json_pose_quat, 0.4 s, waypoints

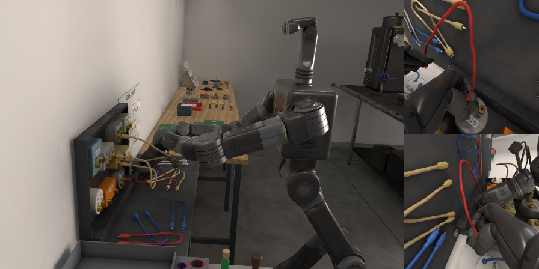R 588 -150 896, 72 -1 -69, 1 100 0, 0, tips 17 37 106, 20 55 108, 7 45 63, -11 43 56, -22 42 51. L 624 17 892, 72 44 -53, 1 76 65, 0, tips 22 -38 105, 20 -56 105, 7 -45 63, -10 -43 56, -22 -42 51. Base. Camera 327 1339 1513, 2 -96 -29, -100 -3 4
{"right": {"position": [0.588, -0.150, 0.896], "rotation": [0.394, 0.006, 0.919, -0.001], "gripper": 0.000, "thumb": [0.017, 0.037, 0.106], "index": [0.020, 0.055, 0.108], "middle": [0.007, 0.045, 0.063], "ring": [-0.011, 0.043, 0.056], "little": [-0.022, 0.042, 0.051]}, "left": {"position": [0.624, 0.017, 0.892], "rotation": [0.366, 0.141, 0.864, 0.315], "gripper": 0.000, "thumb": [0.022, -0.038, 0.105], "index": [0.020, -0.056, 0.105], "middle": [0.007, -0.045, 0.063], "ring": [-0.010, -0.043, 0.056], "little": [-0.022, -0.042, 0.051]}, "base": [0.000, 0.000, 0.000]}

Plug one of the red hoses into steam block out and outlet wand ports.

{"right": {"position": [0.590, -0.150, 0.895], "rotation": [0.393, 0.005, 0.919, -0.001], "thumb": [0.018, 0.044, 0.103], "index": [0.020, 0.049, 0.104], "ring": [-0.011, 0.044, 0.055], "little": [-0.021, 0.041, 0.052]}, "left": {"position": [0.632, 0.023, 0.896], "rotation": [0.371, 0.133, 0.862, 0.319], "thumb": [0.020, -0.057, 0.094], "index": [0.023, -0.038, 0.095], "ring": [-0.010, -0.044, 0.056], "little": [-0.021, -0.041, 0.051]}}
